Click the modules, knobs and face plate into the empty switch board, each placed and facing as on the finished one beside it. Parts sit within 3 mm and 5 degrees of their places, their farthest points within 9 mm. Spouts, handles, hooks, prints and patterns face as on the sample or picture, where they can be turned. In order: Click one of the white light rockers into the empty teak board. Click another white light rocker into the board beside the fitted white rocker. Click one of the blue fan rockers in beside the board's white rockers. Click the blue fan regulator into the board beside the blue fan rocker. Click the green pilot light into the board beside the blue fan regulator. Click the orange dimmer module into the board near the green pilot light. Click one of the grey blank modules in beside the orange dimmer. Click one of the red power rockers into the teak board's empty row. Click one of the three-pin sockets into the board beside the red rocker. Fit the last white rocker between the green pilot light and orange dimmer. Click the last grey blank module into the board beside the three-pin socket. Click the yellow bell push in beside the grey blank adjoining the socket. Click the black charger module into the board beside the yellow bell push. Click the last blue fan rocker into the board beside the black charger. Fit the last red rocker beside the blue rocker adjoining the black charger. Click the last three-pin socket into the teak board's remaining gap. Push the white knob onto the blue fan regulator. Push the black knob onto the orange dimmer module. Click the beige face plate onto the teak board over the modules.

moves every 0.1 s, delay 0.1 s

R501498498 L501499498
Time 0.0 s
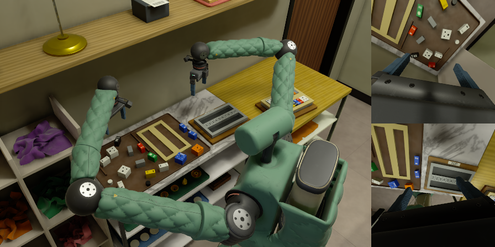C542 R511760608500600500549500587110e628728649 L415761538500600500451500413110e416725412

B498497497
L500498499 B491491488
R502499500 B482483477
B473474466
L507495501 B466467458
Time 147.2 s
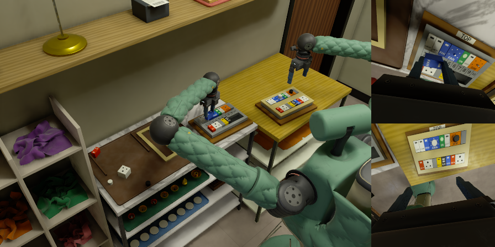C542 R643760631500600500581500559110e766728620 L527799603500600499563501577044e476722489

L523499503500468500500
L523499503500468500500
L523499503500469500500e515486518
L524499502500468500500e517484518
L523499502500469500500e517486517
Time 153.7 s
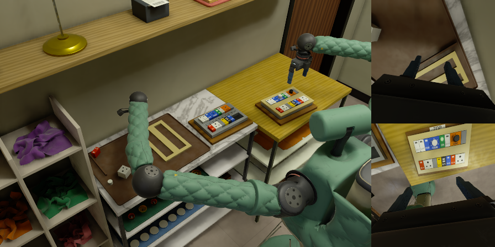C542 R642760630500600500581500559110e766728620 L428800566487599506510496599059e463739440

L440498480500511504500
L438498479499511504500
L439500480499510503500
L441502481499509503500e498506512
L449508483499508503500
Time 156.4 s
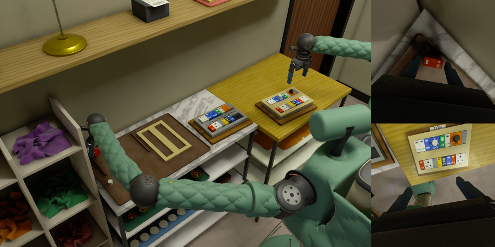C542 R642760630500600500581500559110e766728620 L379816550480598508537500593059e459752439

L501498499500500500460
L501498499500500500490
L501498500500500500490
L501496500500500501490
L501490500e500495510
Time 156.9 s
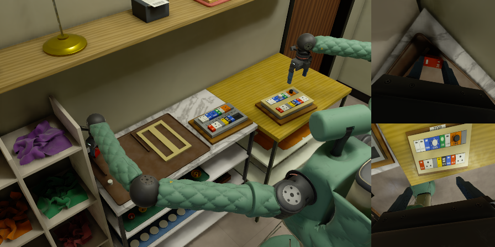C542 R642760630500600500581500559110e766728620 L379817550480598508537500593044e459752439

L502480500500500500500
L504467500
L510459502499502500500
L528463509498508499500
L548474516497514499500e503489501
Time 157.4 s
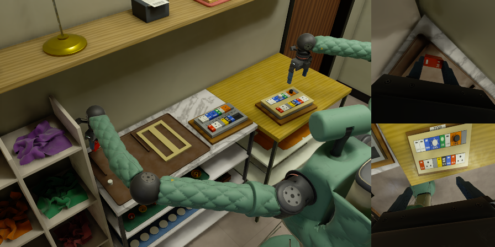C542 R642760630500600500581500559110e766728620 L381805551480598508538500592044e460748439

L559486519497518498500e502491501
L561494520497520498500e501495503
L562499521497522497500e501496506
L562500520498522497500
L562499520498521497500
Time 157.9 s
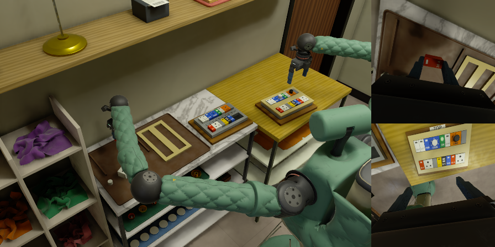C542 R642760630500600500581500559110e766728620 L413798562486599508569504572044e462743437

L564499521498522498500
L564499521499522498500e500495516
L564499521499522498500e501493518
L563498520499522498500e501493521
L563499521499522497500e500496523
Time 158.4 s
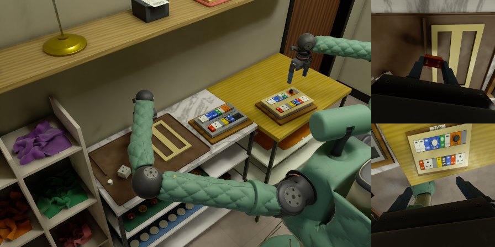C542 R642760630500600500581500559110e766728620 L446798573493599510592503540044e462741440

L561499520500521497500e500496525
L561499520500521498500e501496527
L561499520500522498500e502495529
L561499519501521498500e502496531
L563498520501522498500e503495534
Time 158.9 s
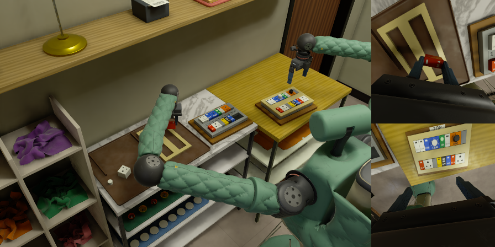C542 R642760630500600500581500559110e766728620 L478799584500599510600500501044e463738451

L563499520501522498500e504496536
L562499520502522498500e505497538
L560499520502521498500e505498538
L561498519502521498500e506499539
L562499519503521498500e508500542
